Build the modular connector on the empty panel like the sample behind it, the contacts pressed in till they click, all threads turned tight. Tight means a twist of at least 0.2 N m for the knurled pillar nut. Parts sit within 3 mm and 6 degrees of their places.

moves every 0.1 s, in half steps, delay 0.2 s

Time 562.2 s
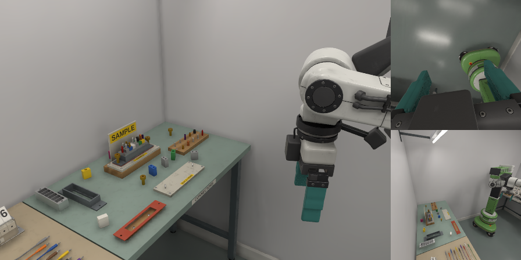C525 R552593374500600500514500599094e626547338

R500460500e500460500
R500458500e500460500
R500460500e500462500
R501462501e500464500
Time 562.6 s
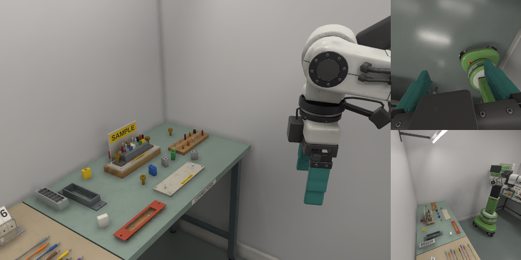C525 R552584374500600500514500599094e626538338

R500464500e500464500
R500468500e501464499
R500474500e501468499
R501484501e501478499
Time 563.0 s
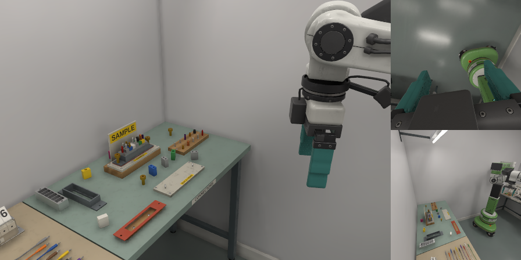C525 R552576374500600500514500599094e626531338

hold
hold
hold
hold
